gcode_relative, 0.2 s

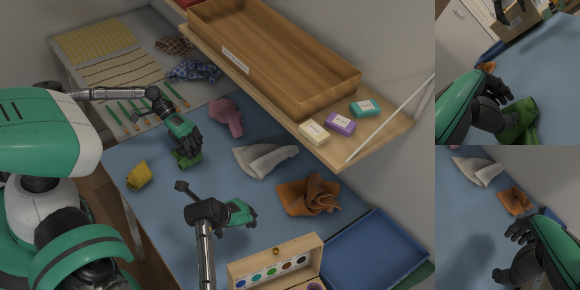R 441 -208 129, 1 0 -100, 99 11 1, 60, tips 15 9 124, 21 84 125, 4 84 125, -13 85 121, -27 87 109. L 512 130 49, 6 -35 -93, -17 92 -36, 22, tips 15 -29 124, 21 -65 125, 4 -65 125, -12 -66 122, -27 -68 109. Base. Camera 79 -652 1092, 38 54 -75, 82 -57 1

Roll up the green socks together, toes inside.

T1 G91 G1 X0.0 Y0.0 Z0.0 A0.0 B0.0 C0.0 S59.8
T2 G91 G1 X0.5 Y-3.1 Z-1.6 A6.9 B1.1 C-0.1 S27.5
T2 M100 (thumb) 0.0 1.6 -0.3
T2 M100 (index) 0.0 -2.7 0.0
T2 M100 (middle) 0.0 -2.7 0.0
T2 M100 (ring) 0.0 -1.2 0.0
T2 M100 (little) 0.0 -2.6 0.0
